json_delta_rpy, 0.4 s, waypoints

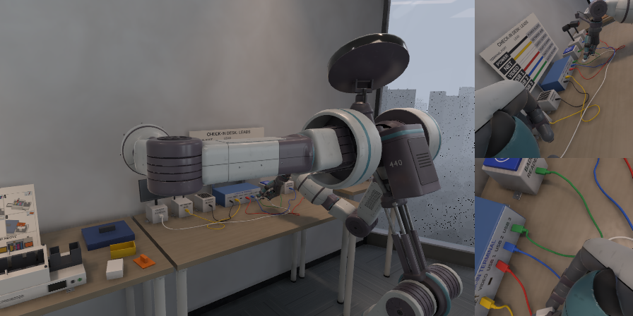R 788 -119 888, 44 74 -51, 21 -64 -74, 0, tips 23 44 154, 25 69 156, 9 56 78. L 595 493 1086, 14 -10 -98, -60 78 -17, 9, tips 24 -38 133, 26 -80 135, 9 -54 93. Base. Camera -509 935 1425, 81 -56 -18, -57 -82 0

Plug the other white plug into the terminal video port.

{"right": {"position": {"x": 17.0, "y": 8.7, "z": -6.7}, "rotation": {"roll": 10.1, "pitch": 10.0, "yaw": -15.0}, "thumb": {"thumb_x": 3.7, "thumb_y": 28.0, "thumb_z": -11.0}, "index": {"index_x": 4.1, "index_y": -27.0, "index_z": -12.1}, "middle": {"middle_x": 0.0, "middle_y": -0.5, "middle_z": 0.4}}, "left": {"position": {"x": 0.0, "y": -0.4, "z": 0.3}, "thumb": {"thumb_x": 0.1, "thumb_y": 0.5, "thumb_z": 0.2}, "index": {"index_x": -0.6, "index_y": -0.4, "index_z": -0.1}, "middle": {"middle_x": 0.0, "middle_y": 0.0, "middle_z": 0.1}}, "base": {"forward": 0.0, "left": 0.1, "turn_left": 0.0}}
